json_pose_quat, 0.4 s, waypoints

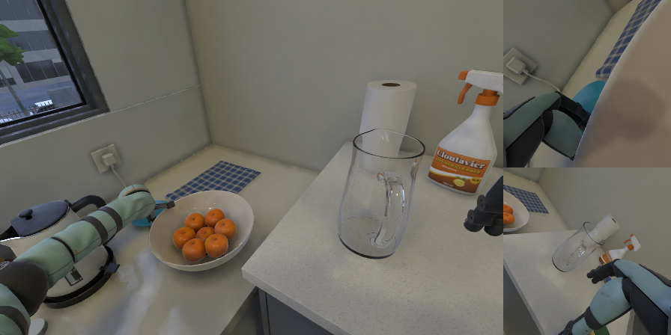R 363 -78 1138, 0 0 -100, 100 0 0, 81, tips 13 -10 103, 18 89 104, 3 90 105. L 616 609 767, 7 9 -99, -62 -78 -11, 22, tips 13 -17 105, 18 -51 105, 3 -51 107. Base. Camera 206 36 1298, 78 36 -51, 37 -92 -9
{"right": {"position": [0.363, -0.078, 1.138], "rotation": [0.001, 0.707, 0.707, -0.002], "gripper": 0.081, "thumb": [0.013, -0.010, 0.103], "index": [0.018, 0.089, 0.104], "middle": [0.003, 0.090, 0.105]}, "left": {"position": [0.616, 0.609, 0.767], "rotation": [0.054, -0.942, 0.330, -0.018], "gripper": 0.022, "thumb": [0.013, -0.017, 0.105], "index": [0.018, -0.051, 0.105], "middle": [0.003, -0.051, 0.107]}, "base": [0.000, 0.000, 0.000]}

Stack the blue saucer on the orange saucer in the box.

{"left": {"position": [0.616, 0.610, 0.773], "rotation": [0.049, -0.943, 0.329, -0.018], "gripper": 0.000, "thumb": [0.015, -0.042, 0.098], "index": [0.017, -0.040, 0.101], "middle": [0.004, -0.040, 0.102]}}
